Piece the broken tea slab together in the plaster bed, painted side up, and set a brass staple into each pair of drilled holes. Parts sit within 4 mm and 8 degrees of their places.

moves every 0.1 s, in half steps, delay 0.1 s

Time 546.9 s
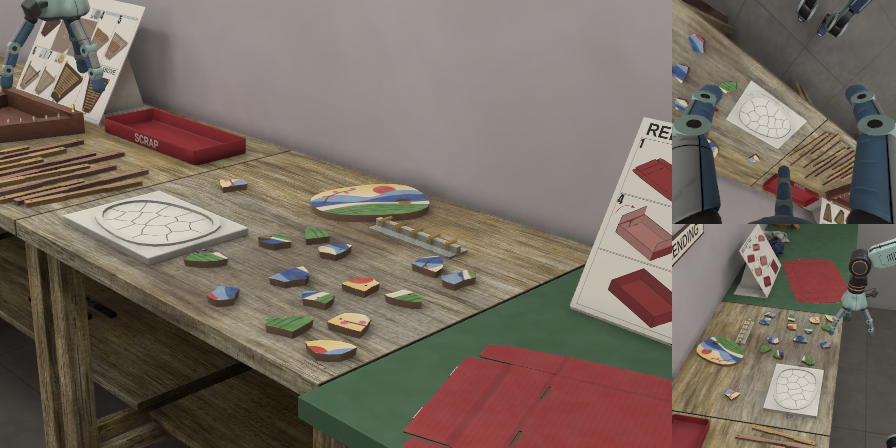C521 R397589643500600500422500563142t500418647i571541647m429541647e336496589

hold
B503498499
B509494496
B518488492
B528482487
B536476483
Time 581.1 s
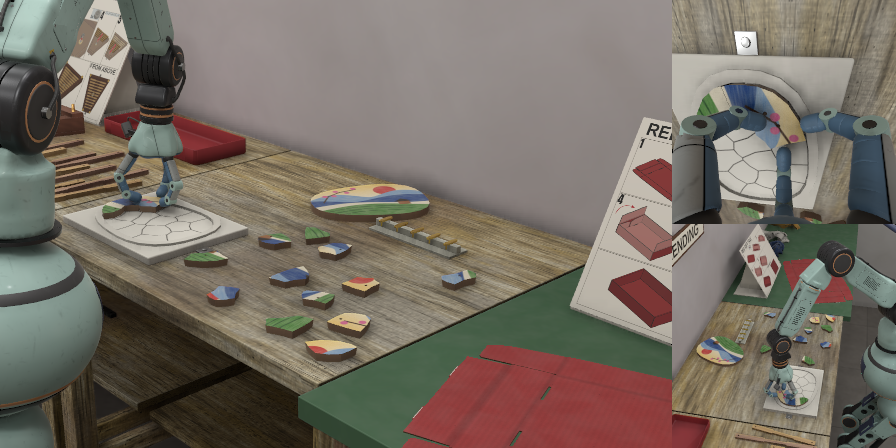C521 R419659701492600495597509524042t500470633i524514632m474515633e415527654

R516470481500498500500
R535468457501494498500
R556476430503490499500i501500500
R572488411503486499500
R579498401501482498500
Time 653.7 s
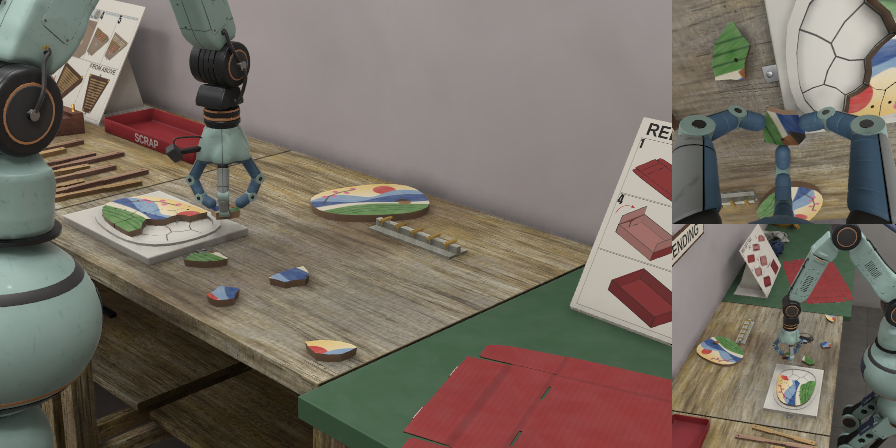C521 R454651667500600500503500600040t500470633i524513633m476512633e430513631

R457500505500582500500
R456500507500582500500
R456500507500582500500
R456498507501584503500
R457500505501582503500
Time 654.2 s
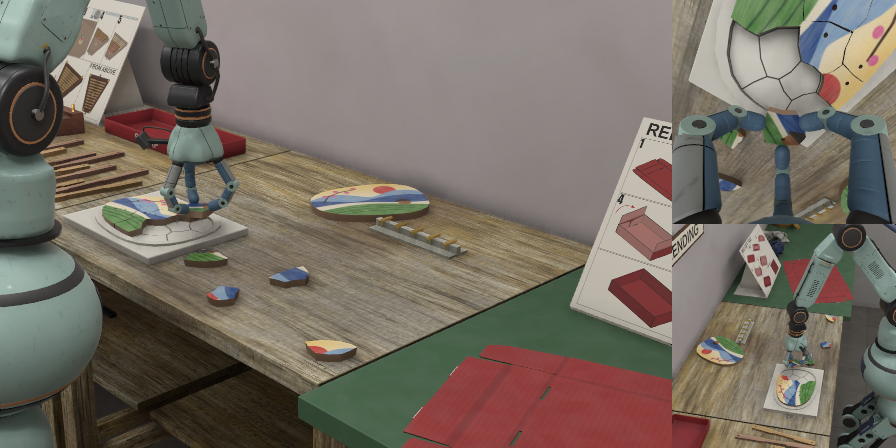C521 R443651669501600500567499575040t500470633i524513633m476512633e424512633

R457502505500582500500
R458504508500582500500
R456508507499582502500i491492494m509495495
R462512505499576502500
R469514504502568501500
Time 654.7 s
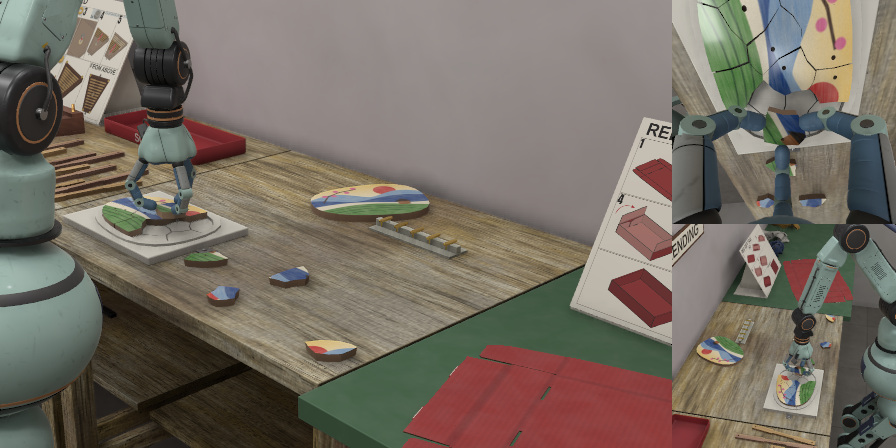C521 R430652670500600500600500499040t500470633i524513633m476512633e419511635

R473514504502552501500
R477516502499534502500
R484514501499518502500
hold
hold
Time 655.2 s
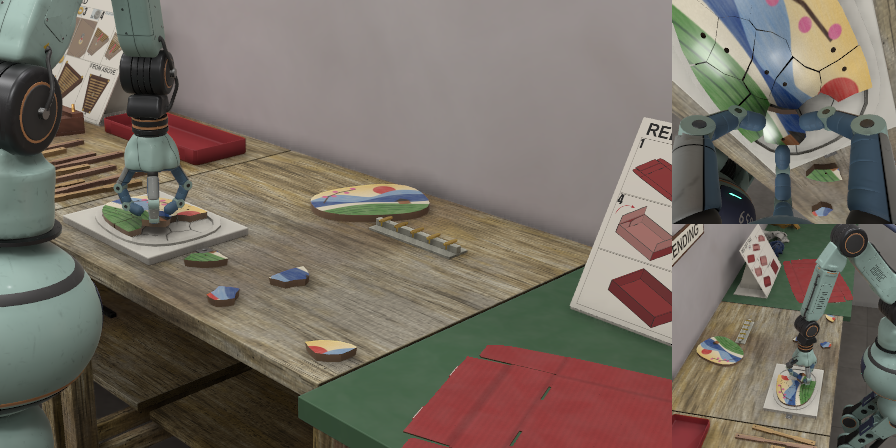C521 R424656671499600500593501464040t500470633i524513633m476512633e418513639

hold
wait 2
R498500499498502495500
R498500499494506486500
R500502500492508485500
R502506501
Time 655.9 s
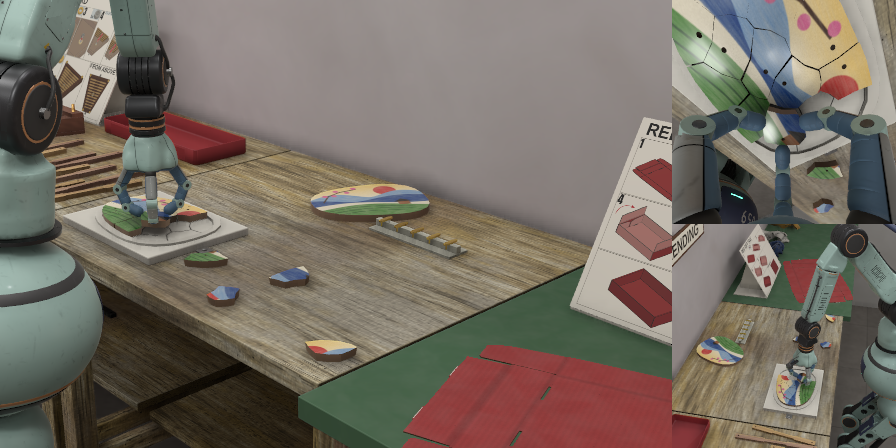C521 R424656671504600498593496462040t500470633i524513633m476512633e416513640

R500510500501500503500
R501508498504500509500t500508497i490491494m508495496
R501506498506500510500
R501506498506500510500
R500506500504500509500
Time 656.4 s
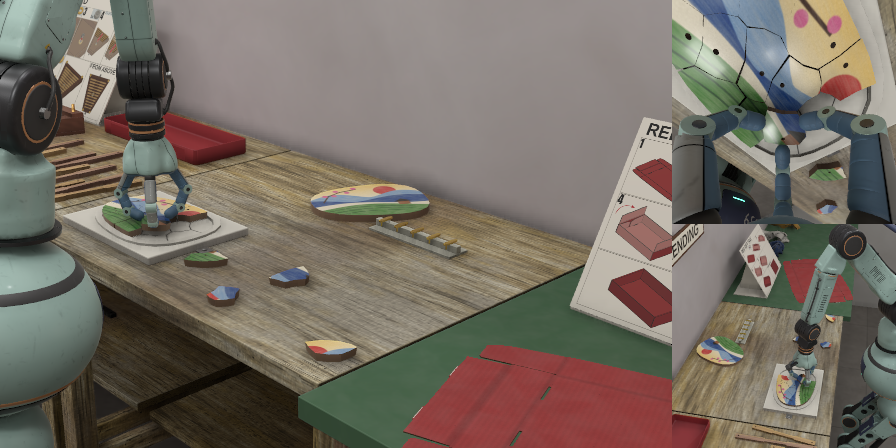C521 R425658671503600498592496460040t500470633i525512633m477512633e417515641

R502502501
hold
R500500500
hold
Rt500505498i495496497m503498498
Rt500500499i499500500m501500500
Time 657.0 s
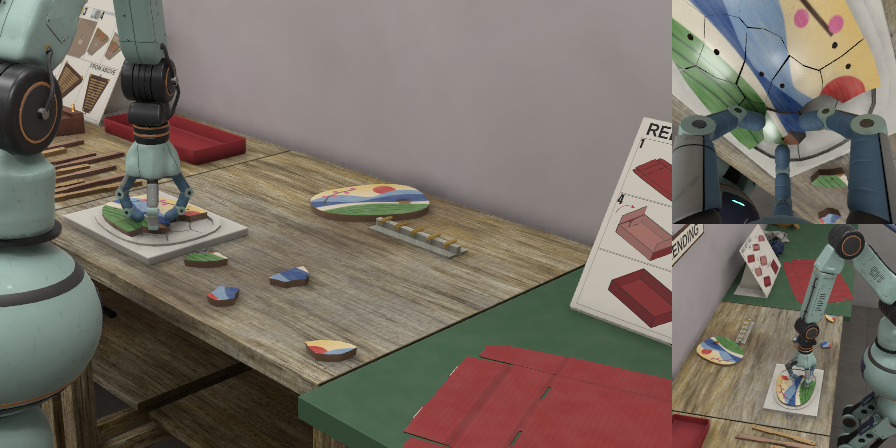C521 R425659671498600500592502460040t500469633i525512633m477511633e419515641

Rt500498503i502501500m498501500
Rt500497503
Rt500499502i503502500m497502500
Rt500499501i503502500m497502500
Rt500499501
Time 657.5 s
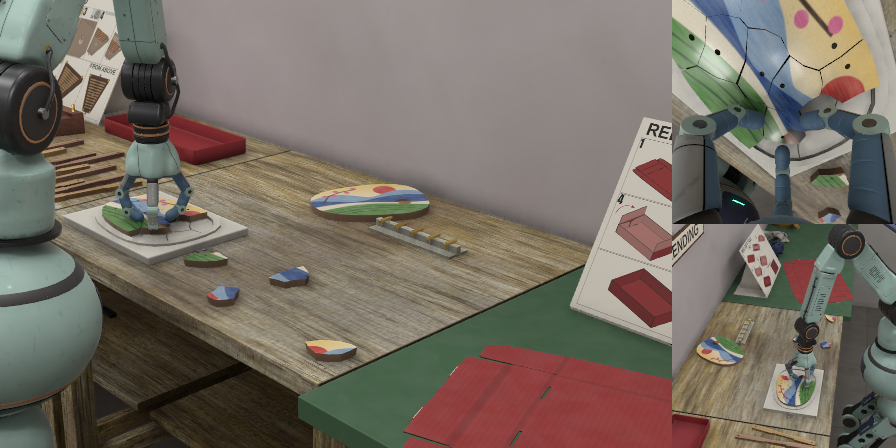C521 R425659671498600501592502461043t500468635i527513634m475512633e419515641

hold
R501494498t500498500
R504482497
R513472491500488500500t500501499i500501500m499501500
R527470478500470500500t500502497i500501499m499502499
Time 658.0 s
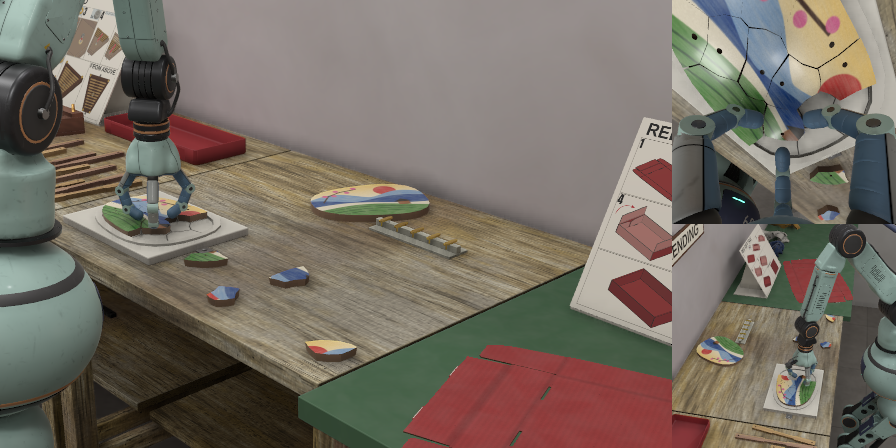C521 R425657671498600501592502461048t500467635i529514634m473514633e418514639

R537478467500450500500i499501499
R543490463498434499500
R546498458498424499500m500501500
R545500455500420500500t500499500i500501500
R541500454500420500500
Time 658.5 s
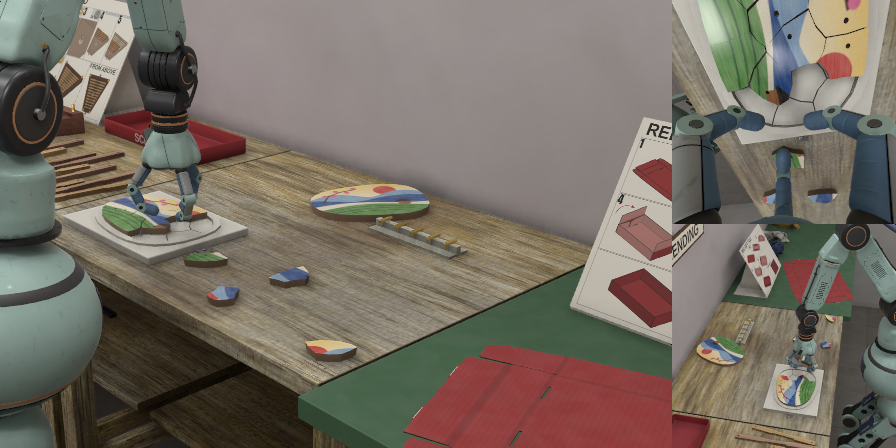C521 R435652662498600500600502510047t500469632i528515633m472516632e422510631

R540500453500420500500
R538500452500420500500
R536500451498422499500
R533500447498420499500
R531500446500420500500
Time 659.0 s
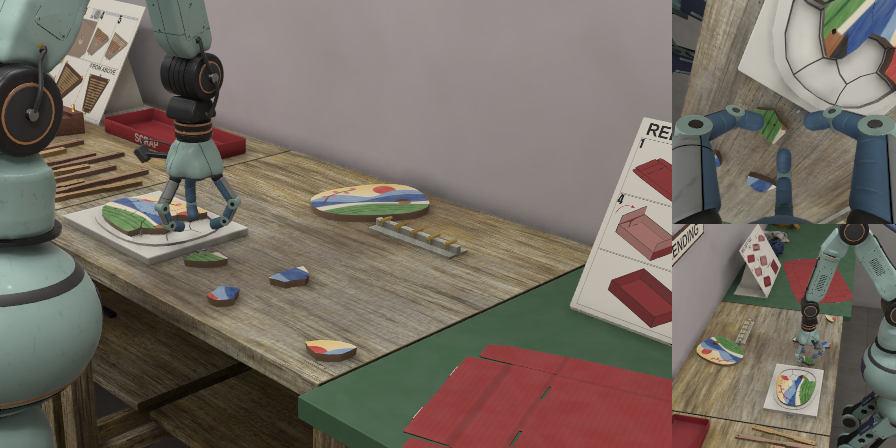C521 R445652649498600499566502575048t500468632i528516633m472516632e428508625

R530500446500420500500
R526500444500420500500
R524500443500422500500
R521500441501420498500
R521500441501420498500
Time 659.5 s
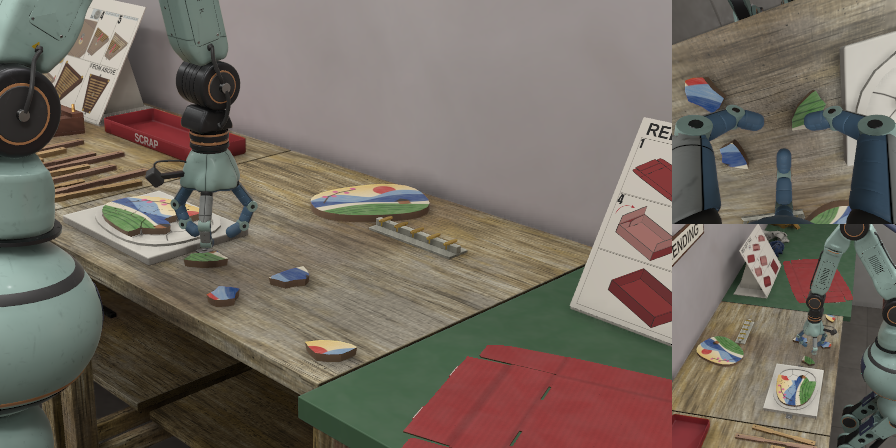C521 R452652635499600499505501600048t500468632i528516633m472516632e432507618

R517500439498420499500
R515504440500420500500
R512508441500422500500
R509514446500428500500
R506522456500436500500
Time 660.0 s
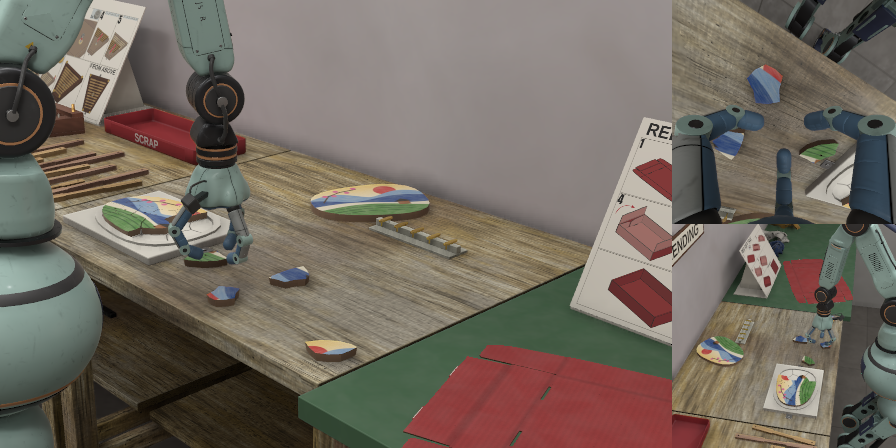C521 R457653617500600500430500572048t500468632i528516633m472516632e436507610

R505526464500450500500
R502524474498470499500
R500518482498486499500
hold
hold
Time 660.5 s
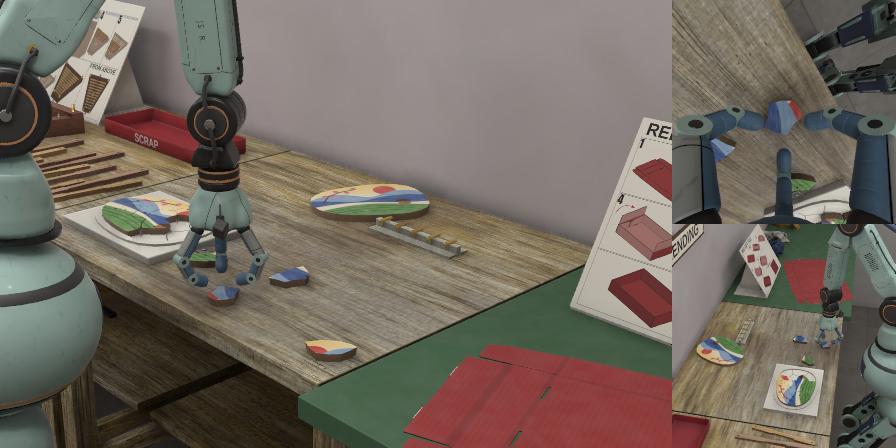C521 R458658609499600499408500540048t500468632i528516633m472516632e443510608

hold
R500502500
hold
hold
hold
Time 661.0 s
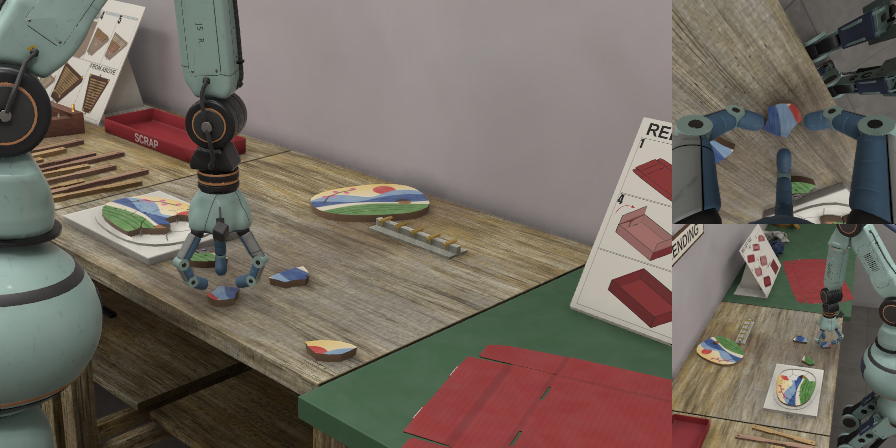C521 R458659608500600499408500540048t500468632i528516633m472516632e444511608

R500504500t500499501i501500501m499500501
R502508501
R502506501t500499501
Rt500500501m500500501
hold
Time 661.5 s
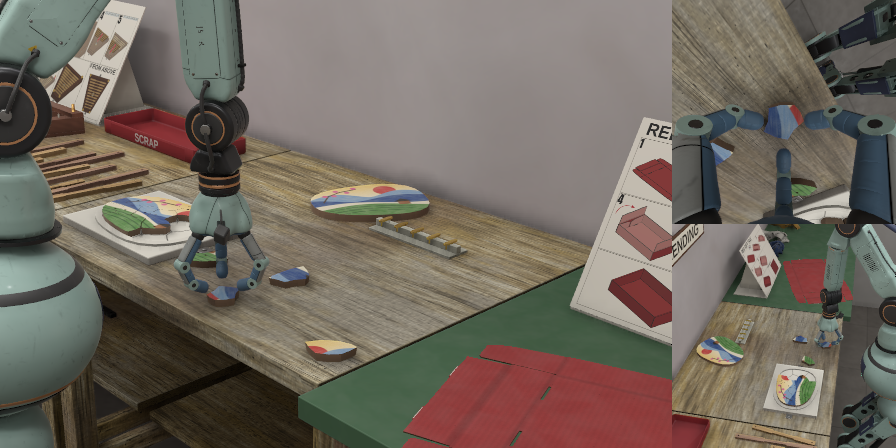C521 R458660608500600499408500540050t500467633i529516634m471516633e445512608

hold
Rt500505499i495498499m505498499
hold
Ri496498499m504498499
Ri496498499m504498499
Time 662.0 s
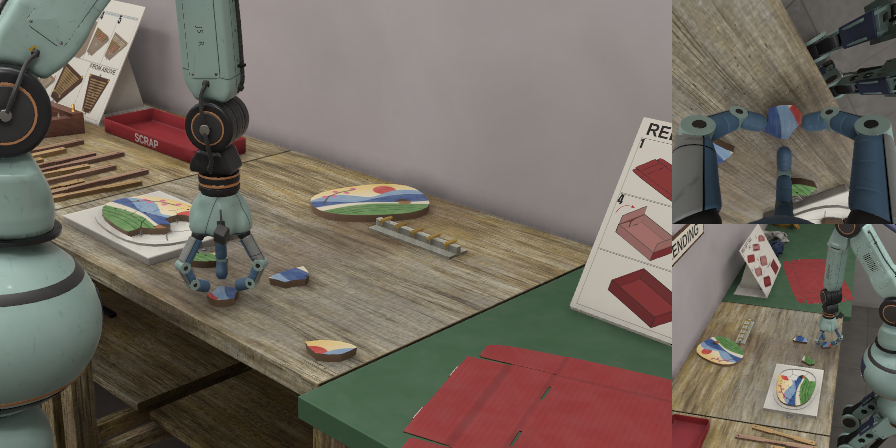C521 R458660608500600499408500540042t500471633i525515633m475515633e445512608

hold
Rt500503499i499499499m501499499
Rt500505498i498498498m503498498
Rt500500499i500500501m500499500
R499492502t500501499i497499499m503498499
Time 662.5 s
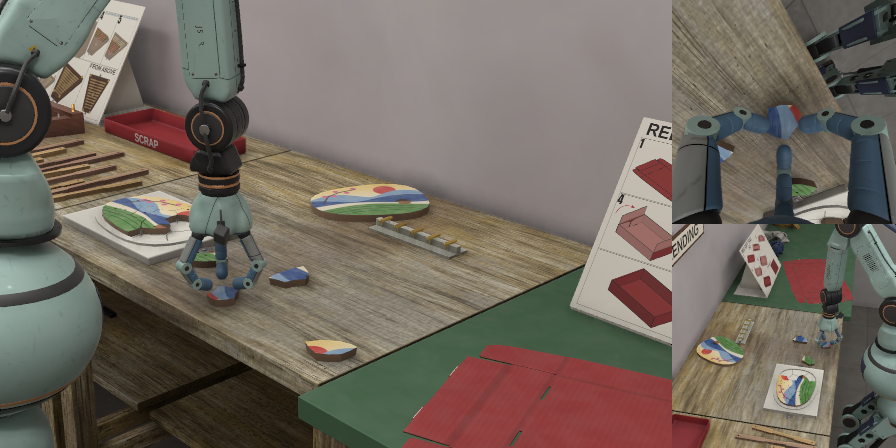C521 R458660608500600499408500540035t500474632i522513632m478513632e445512608

R499480502t500502499i495497498m505497498
R499468511500510500500t500500501i500500501m499501501
R500458527500528500500
R501466547499548502500i503502502
R498482566499568502500
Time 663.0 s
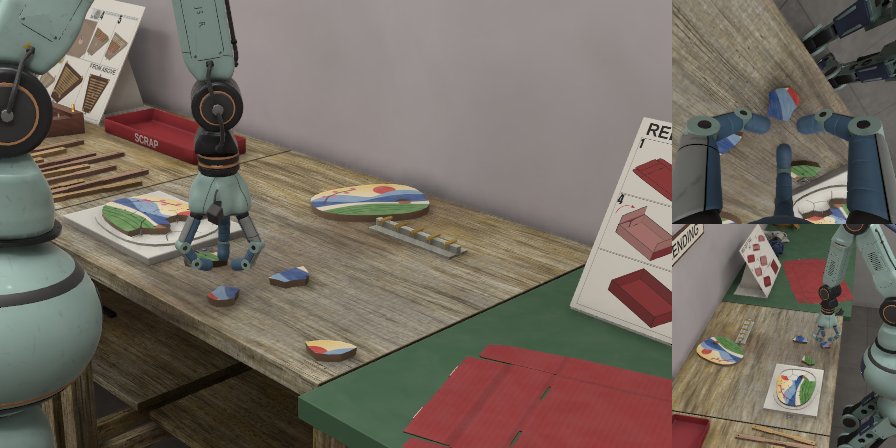C521 R458653611500600500413500548032t500475632i520512632m479512632e438507607

R495494576500578500500
R493498577500578500500
R488500577500578500500
R483500579500582500500
R479500577502582501500
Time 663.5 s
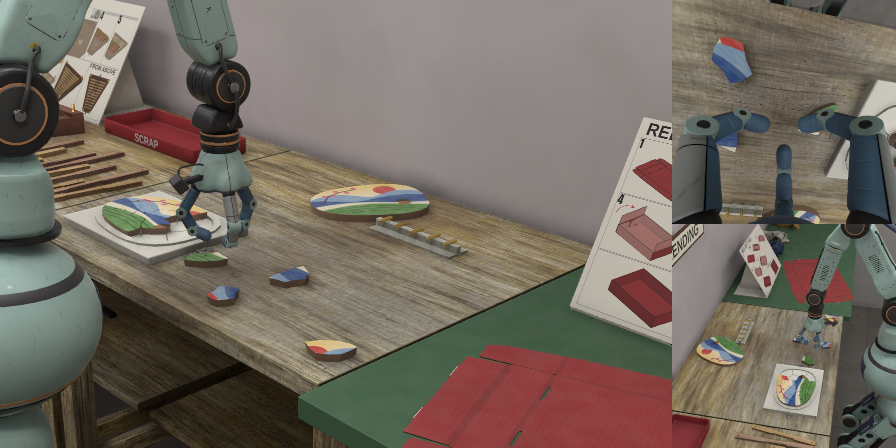C521 R457651631499600499463501593035t500474632i522513633m478513633e433507616

R477500576503580499500
R475500572502580501500
R471500571502580501500
R467500571500580500500
R463500569500578500500
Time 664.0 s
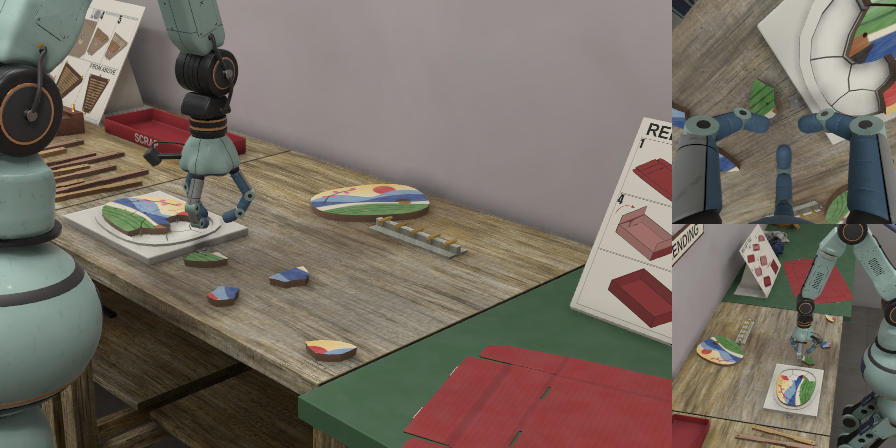C521 R450651653499600499544501590035t500474632i522513633m478513633e429509625

R460502567503578499500
R459504564503578499500
R460508558502574501500
R464516549500564500500
R472520537500546500500
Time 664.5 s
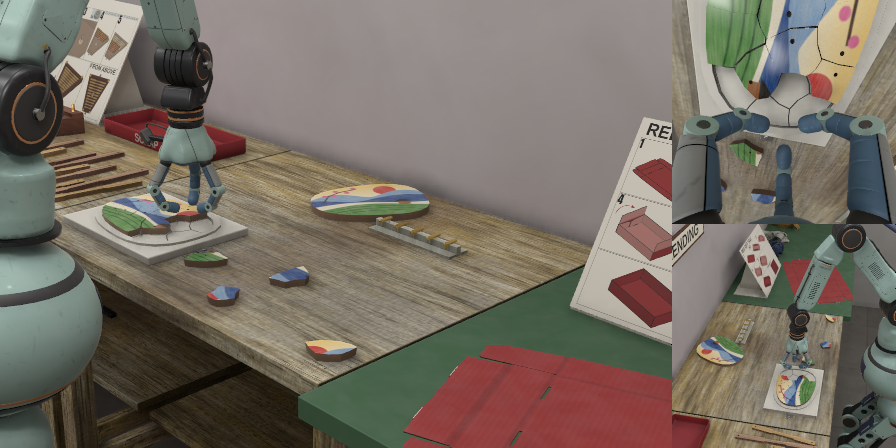C521 R440652670500600500590500544035t500474632i522513633m478513633e423512634

R478520527502528501500
R486514515502514501500
hold
hold
hold
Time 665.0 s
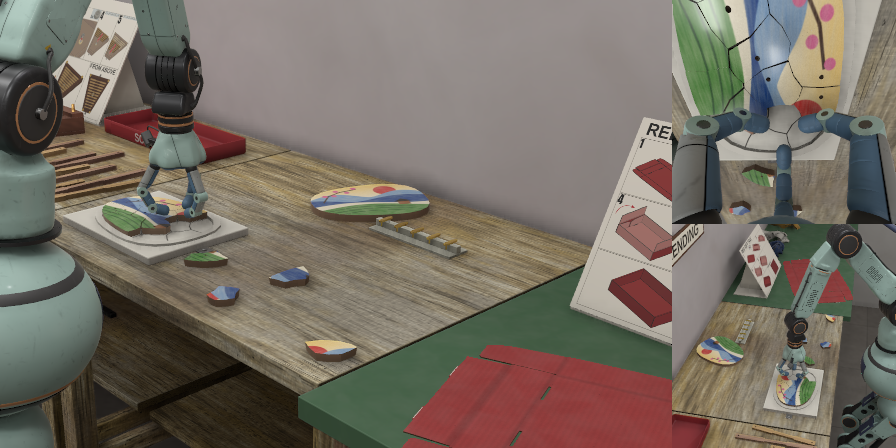C521 R435656676500600500598500521035t500474632i522513633m478513633e422516640

hold
hold
R504490496t500494500i506503500m495503500
R512480486
R529482465500504500500
R544490444500508500500
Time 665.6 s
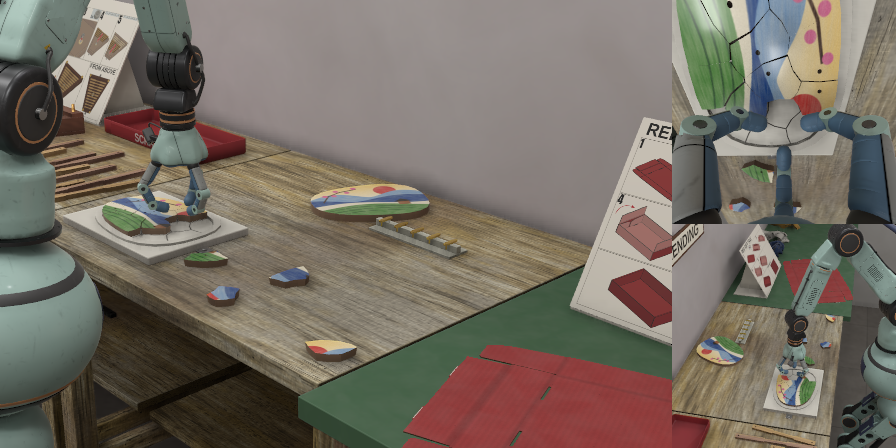C521 R435654675500600500598500521040t500471632i524514633m476514633e422514638

R559494422500514500500
R564498405498518499500
R559500396498520499500
R553500390500522500500
R544500386498522499500
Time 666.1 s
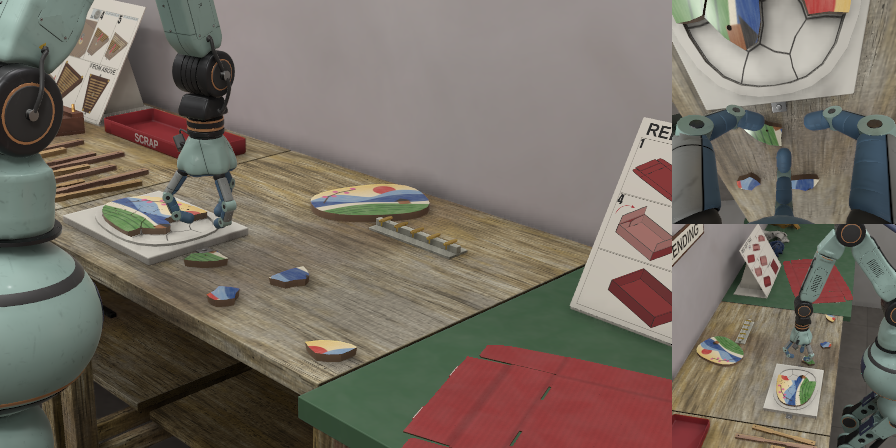C521 R449652656500600500600500509048t500468632i528516633m473516633e429510626

R535500381498520499500
R526500381498520499500
R518504384498520499500
R510518400498516499500
R505532420498514499500
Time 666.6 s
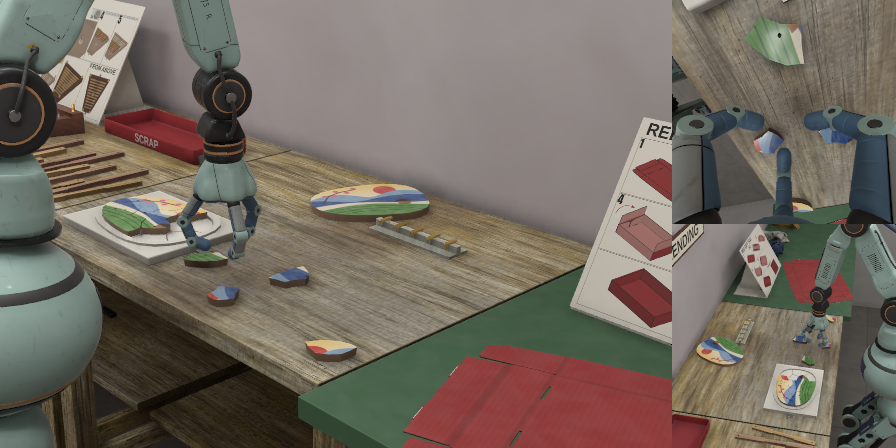C521 R459652621500600501599500488048t500468632i528516633m473516633e436507611

R501534449
R499528470498504499500
R498516486
R498506495
hold
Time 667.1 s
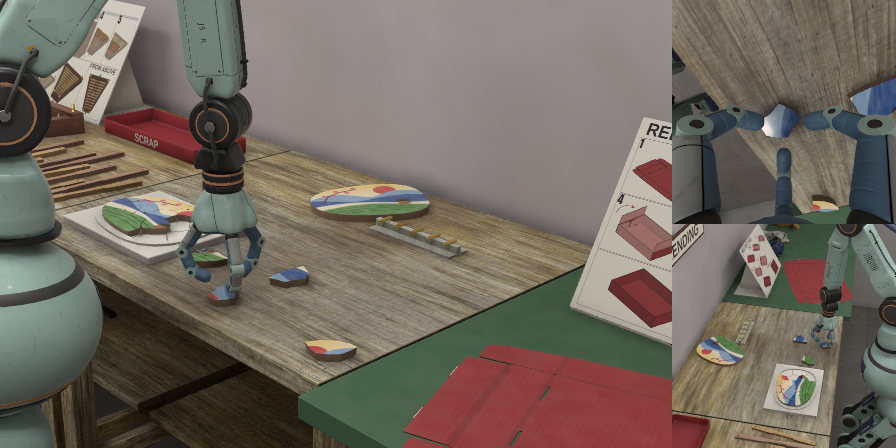C521 R460659608500600500598500480048t500468632i528516633m473516633e444511607

hold
hold
R498506499t500499501m499500501
R498512499
R500516500
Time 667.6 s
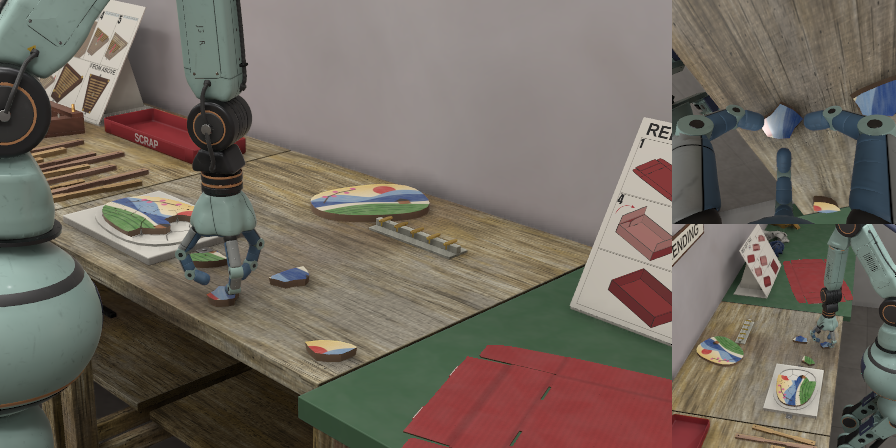C521 R460660608500600500598500480048t500468633i528516633m472516633e445511608

R500516500502500501500
R498516499
R500512500
R500508500
hold
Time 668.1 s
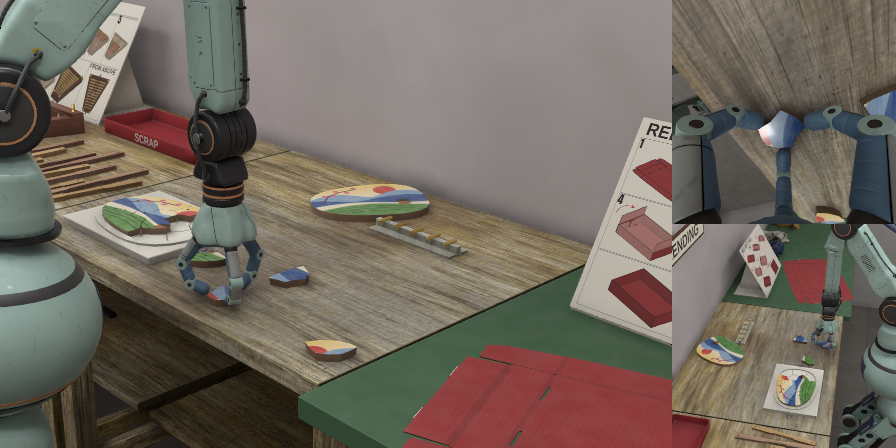C521 R460664608499600500598501480049t500467633i528516633m472516634e449515609

R500500500
hold
hold
Rt500505499i496498500m504498499
hold
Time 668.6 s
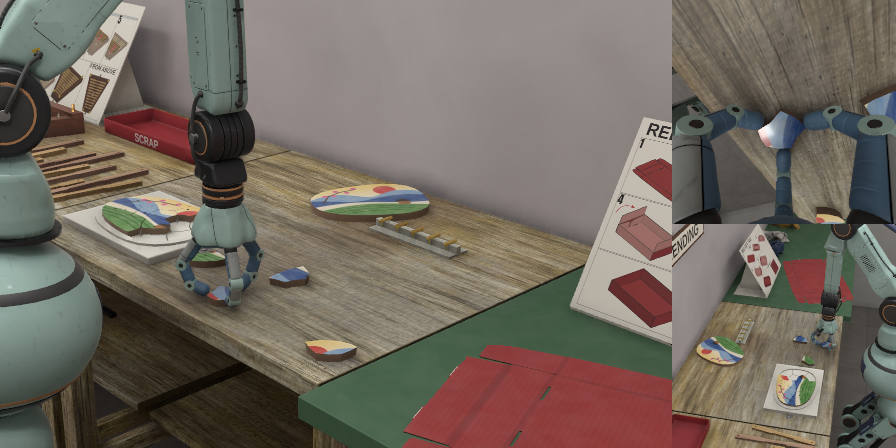C521 R460664608499600500598501480049t500467633i528516633m472516634e449515609

Ri495497500
Ri496498500m504498500
Rt500503500i498499499m502499499
Rt500506498i495497497m506497497
Rt500509497i492495495m509495495
Rt500509496i490495494m510494494
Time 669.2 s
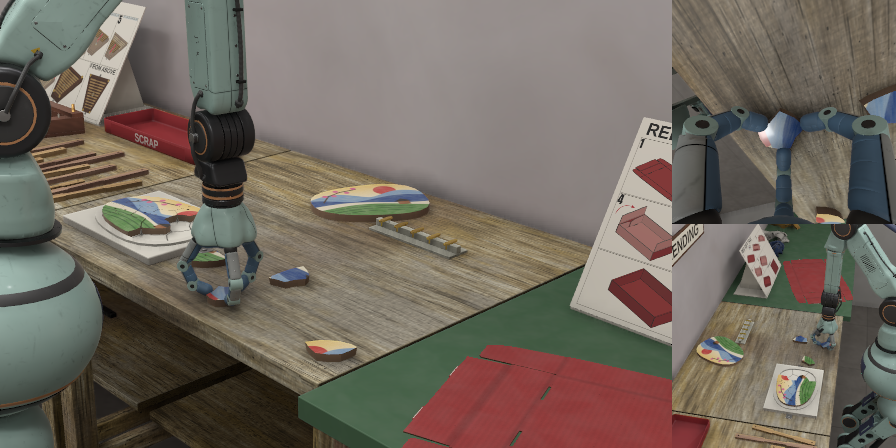C521 R460664608499600500598501480040t500472633i524514633m475514633e449515609

hold
hold
R500498500i491495495m509494495
R500490500
R500480500
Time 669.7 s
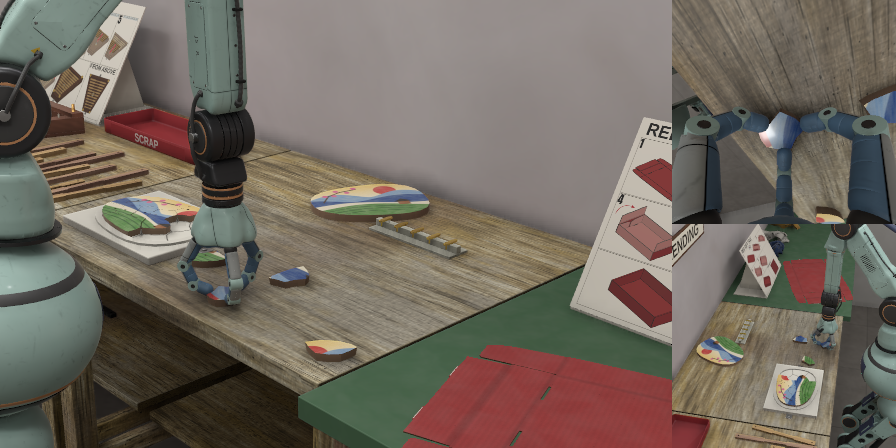C521 R460663608499600500598501481039t500473633i524514633m475515632e449515609

R499472502500494500500
R500462504499478502500e462470492
R505456512497462501500
R496454516497440501500
R499446533499422497500
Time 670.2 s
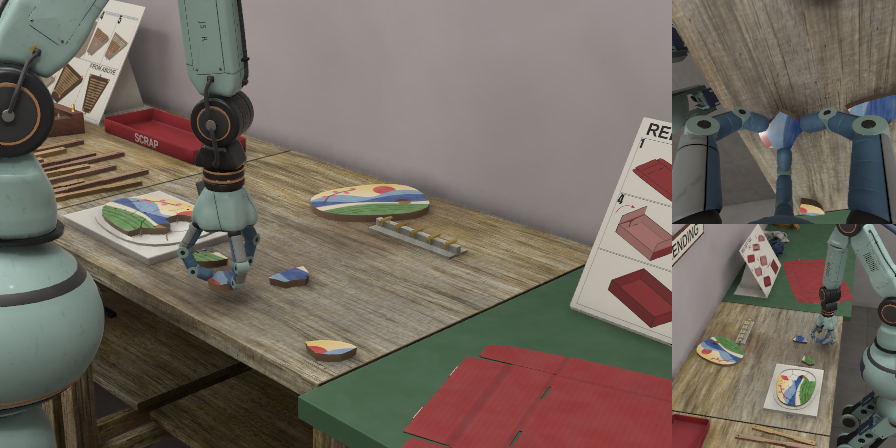C521 R460656610499600501600501498039t500473633i524514633m476515632e443510607

R500478549498418499500
R501496556499420502500
R496500556500422500500
R490500555500422500500
R490500555500420500500
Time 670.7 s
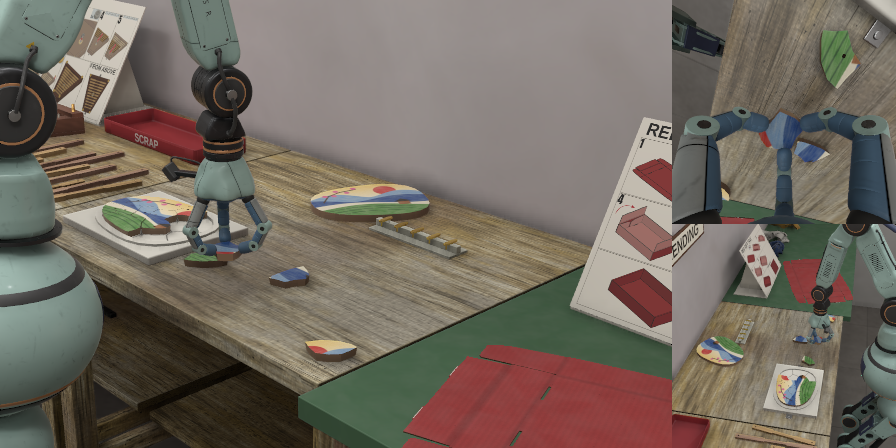C521 R459651623500600499573500568039t500473633i524514633m476515632e434506611

R490500555502420501500
R488500555502424501500
R485498553500424500500
R484498555500422500500t500508495m508493496
R482500554502422501500
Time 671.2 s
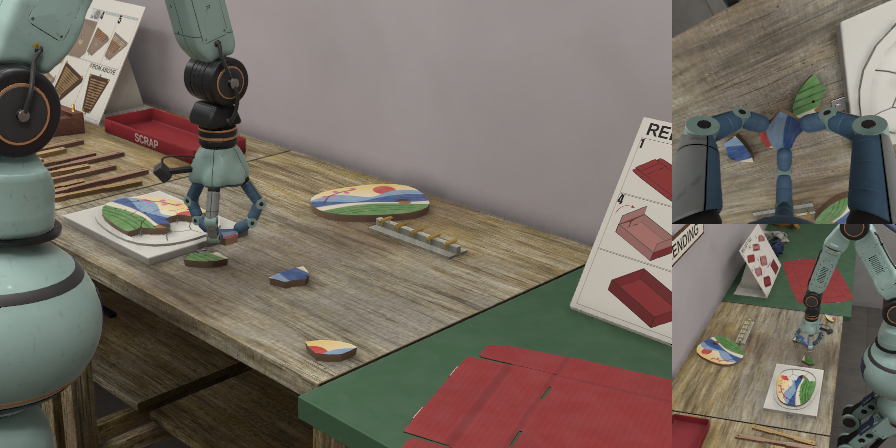C521 R455651638500600499506501600039t500473633i524514633m476515632e432507618

R480500553502422501500
R477500549500422500500
R477500551500422500500
R475500550502422501500
R473500549502422501500
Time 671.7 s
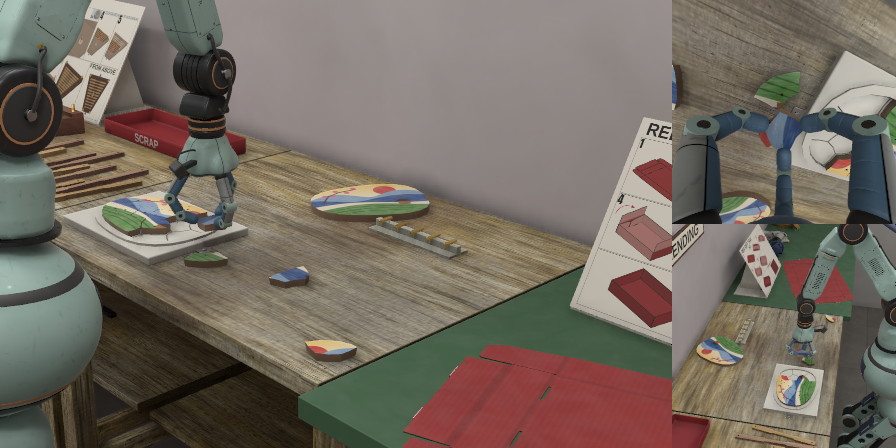C521 R450651651500600499443501582039t500473633i524514632m475514632e428509625

R471500548500422500500
R468500546500422500500
R468500546502422501500
R467504544502422501500
R468506542500422500500
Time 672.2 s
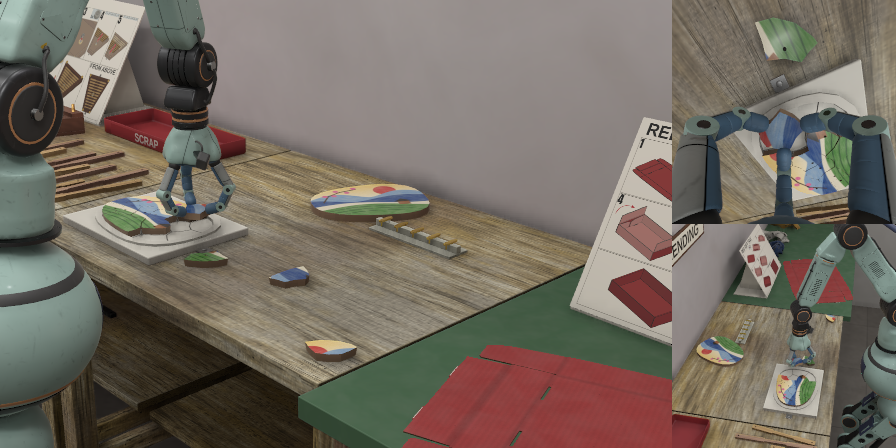C521 R441651666500600500401500513039t500473633i524514632m475514632e424511631

R470512537500432500500
R473516531502442501500
R477518524502460501500
R482516518500478500500
R490510511
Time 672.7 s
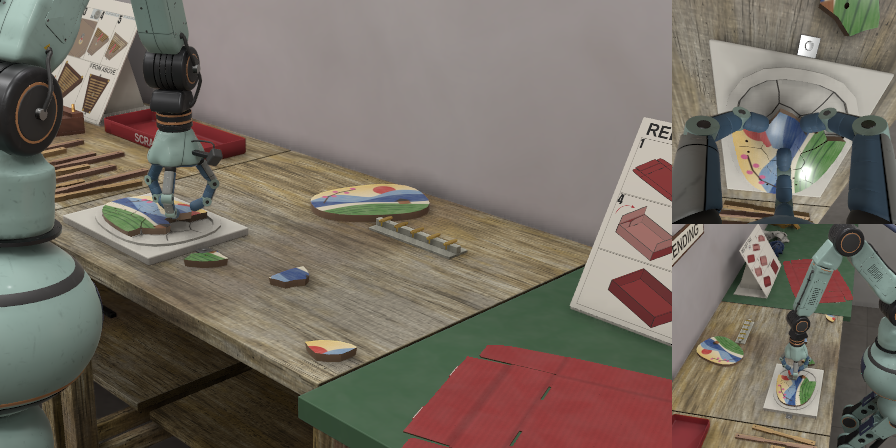C521 R434655674500600500407500463039t500473633i524514632m475514632e422514638

R496504503502498501500
Rt500509495i491496496
hold
hold
hold
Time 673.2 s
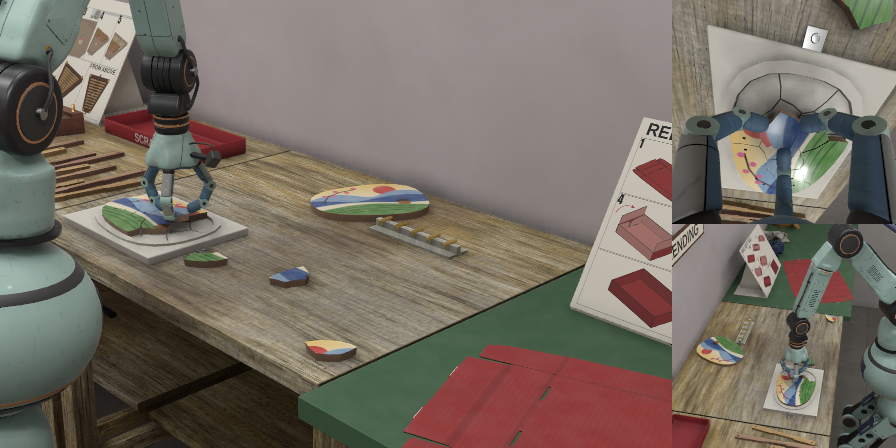C521 R433656675500600500409500459039t500473633i524514632m475514633e421515640

R503502499500502500500
R504504497501504498500
R503508499
R500510500
R501508498498500504500
R501506498495500509500
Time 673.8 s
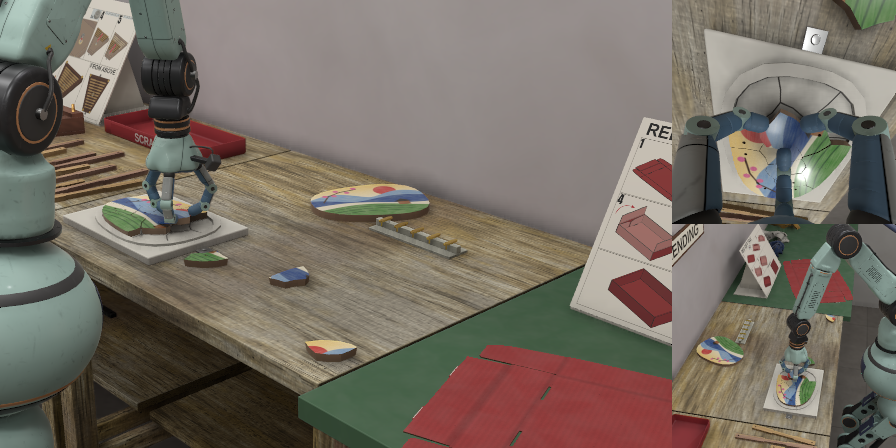C521 R434658675501600501408501460039t500473633i523514633m475514633e422516640

R502506501494500513500
R502506501494500513500
hold
R500500500
hold
